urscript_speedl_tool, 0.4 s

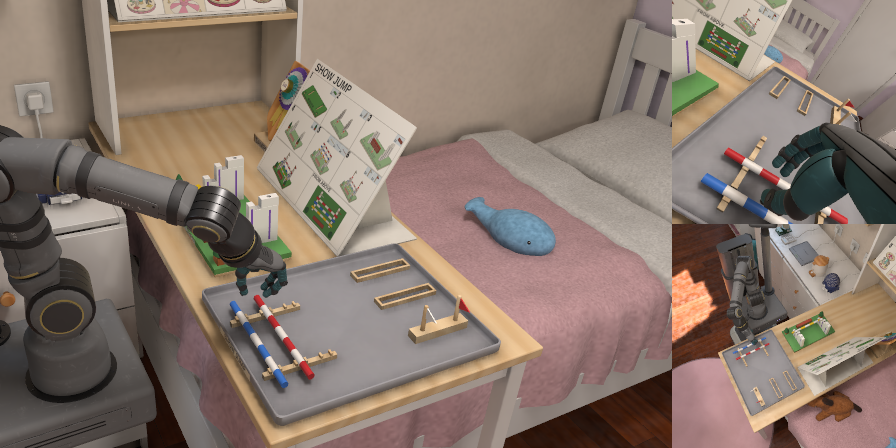R -83 695 935, -22 96 20, 91 13 38, 24, tips 12 22 104, 20 58 105, 5 58 106. Base. Camera 796, 4 52 86, 100 -7 0

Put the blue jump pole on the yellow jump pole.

speedl(in_tool([-0.077, -0.020, 0.024, -0.40, -0.20, -0.25]), a=5)
rq_move(180)
set_thumb([0.000, 0.000, 0.000])
set_index([0.000, 0.000, 0.000])
set_middle([0.000, 0.000, 0.000])
set_base([0.000, 0.000, 0.000])
